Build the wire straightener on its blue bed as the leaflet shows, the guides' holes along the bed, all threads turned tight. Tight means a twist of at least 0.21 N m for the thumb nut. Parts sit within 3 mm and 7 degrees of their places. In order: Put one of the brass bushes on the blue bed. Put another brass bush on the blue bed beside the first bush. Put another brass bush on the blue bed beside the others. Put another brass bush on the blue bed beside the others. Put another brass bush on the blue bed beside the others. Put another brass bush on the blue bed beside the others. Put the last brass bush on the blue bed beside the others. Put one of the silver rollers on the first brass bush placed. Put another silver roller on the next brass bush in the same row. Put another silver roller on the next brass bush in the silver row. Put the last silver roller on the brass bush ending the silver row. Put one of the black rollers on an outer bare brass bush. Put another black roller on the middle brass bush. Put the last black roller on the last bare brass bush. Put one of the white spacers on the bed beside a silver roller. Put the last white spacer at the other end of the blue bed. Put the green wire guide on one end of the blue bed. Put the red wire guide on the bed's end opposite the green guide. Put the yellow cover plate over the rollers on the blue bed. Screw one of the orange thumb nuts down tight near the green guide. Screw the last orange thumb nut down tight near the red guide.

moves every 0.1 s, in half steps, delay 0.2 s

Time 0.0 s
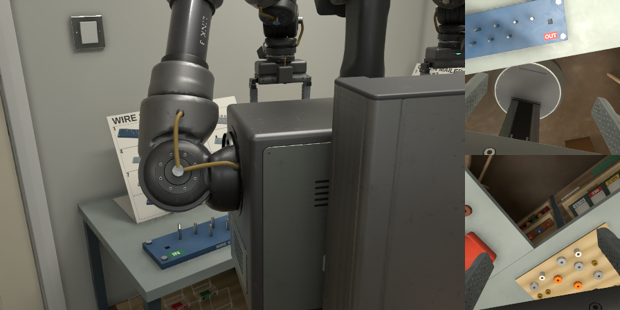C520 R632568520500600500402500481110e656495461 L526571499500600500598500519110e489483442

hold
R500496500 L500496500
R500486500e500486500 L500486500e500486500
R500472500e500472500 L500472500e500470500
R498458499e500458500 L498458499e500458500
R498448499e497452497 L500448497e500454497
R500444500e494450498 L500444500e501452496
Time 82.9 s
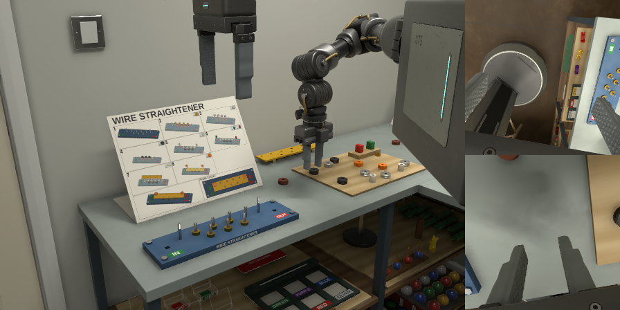C520 R560623554500600499582500557034e606531586 L498536406500600501456500590110e539449354

R581500587e616476477
R583498588e602470469
R581498587
R581500587
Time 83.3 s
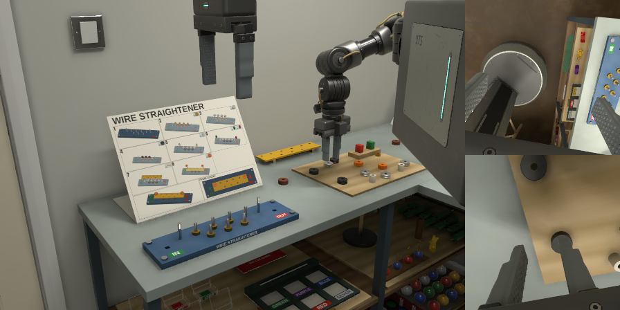C520 R577623571500600499582500557034e631528581 L498536406500600501456500590110e539449354

R583500588
R583500588e561492471
R583500588
R580500585
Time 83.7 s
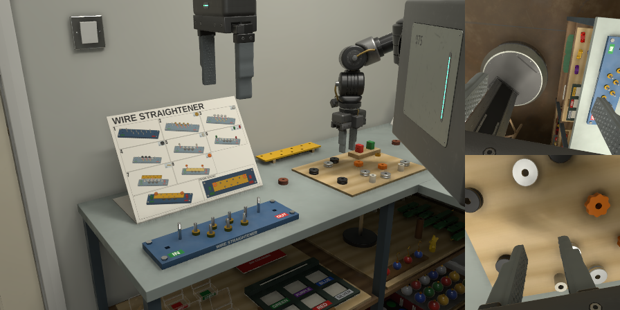C520 R594623589500600499582500557034e645525575 L498536406500600501456500590110e539449354

R581500587
R581500587e515496492
R581500587
R576504580
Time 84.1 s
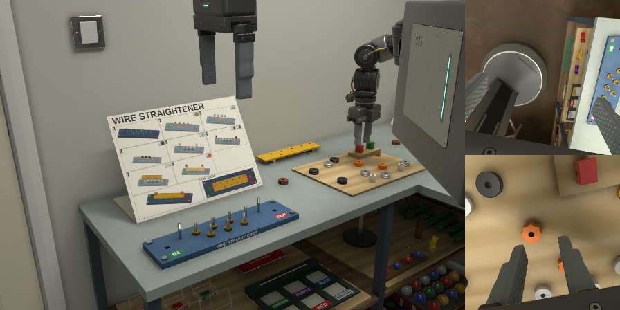C520 R611623607500600499582500557034e650523572 L498536406500600501456500590110e539449354

R568514571
R552520557503500500500
R538520542
R521514525
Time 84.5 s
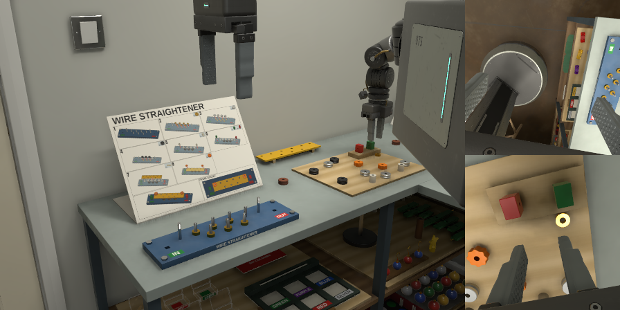C520 R625625622500600499582500557034e647524574 L498536406500600501456500590110e539449354

R509508511
hold
hold
hold
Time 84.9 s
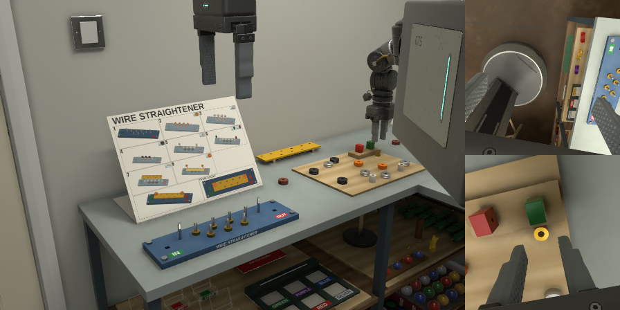C520 R628627625500600500582500557034e645525575 L498536406500600500456500590110e539449355

R500510497
R500524494
R500542494
R500552494
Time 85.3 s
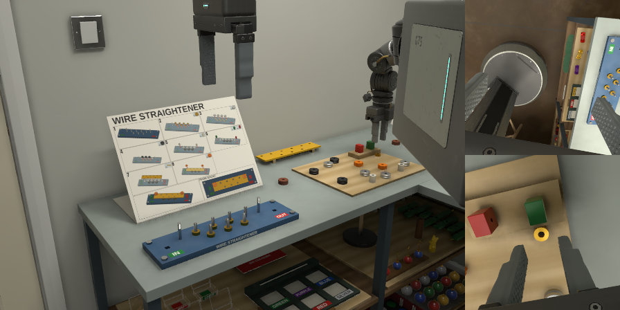C520 R627629624500600500582500557034e645526575 L498536406500600500456500590110e539449355

R501548496e493536505
R501538498
R501524498
R500514500
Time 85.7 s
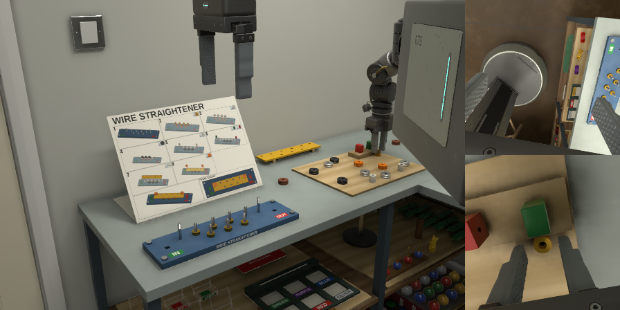C520 R628639624500600500582500557034e643533576 L498536406500600500456500590110e539449354

hold
hold
hold
R501500498500500500476
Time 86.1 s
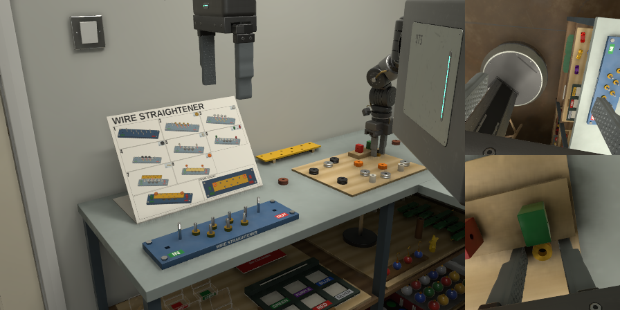C520 R627641624500600500582500557034e642534576 L498536406500600500456500590110e539449354

hold
hold
hold
hold
hold
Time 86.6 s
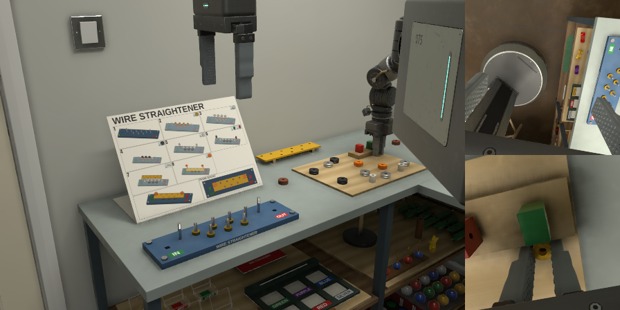C520 R628641624500600500582500557018e643534576 L498536406500600500456500590110e539449354

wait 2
R500484500
R500464500
R498438499
R497422495
R481428479
R460446461e527474484
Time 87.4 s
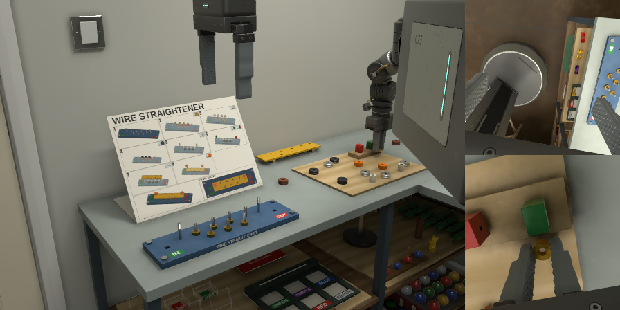C520 R627632624500600500582500557018e646527574 L498536406500600500456500590110e539449355

R440470441
R424488428
R418498420
R418500420
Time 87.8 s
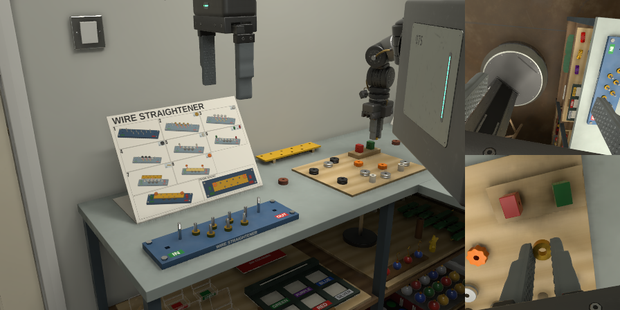C520 R618623615500600501582499557018e650523572 L498536406500600500456500590110e539449355

R419500419e488510508
R418500420e477512515
R418500420e469516518
R418500420
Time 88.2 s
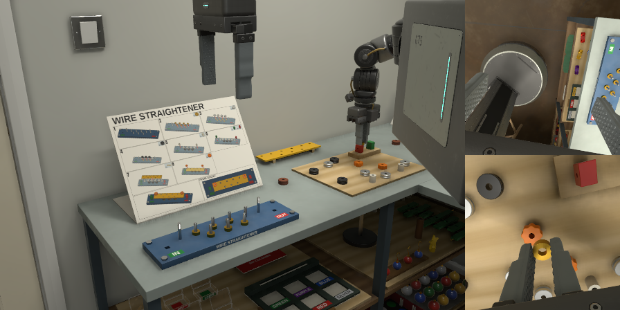C520 R602623599500600501582499557018e648524573 L498536406500600500456500590110e539449355

R418500420
R418498420
R419500419
R421500420
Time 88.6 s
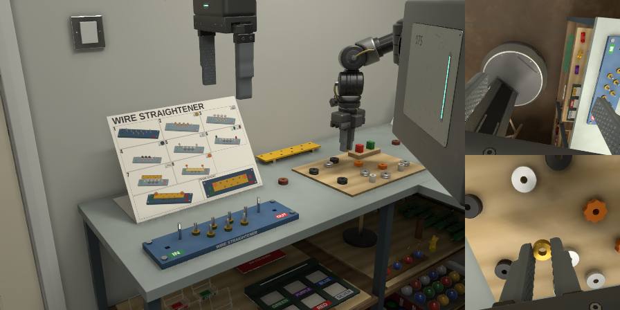C520 R585622583500600501582500557018e637526579 L498536406500600500456500590110e539449355

R420500422
R418500420
R418500420
R420500422
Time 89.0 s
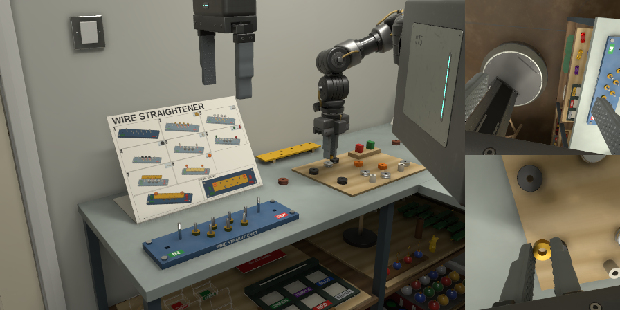C520 R568623566500600500582500557018e617528585 L498536406500600500456500590110e539449355

R418500420
R418498420
R419498419e364508485
R419500419
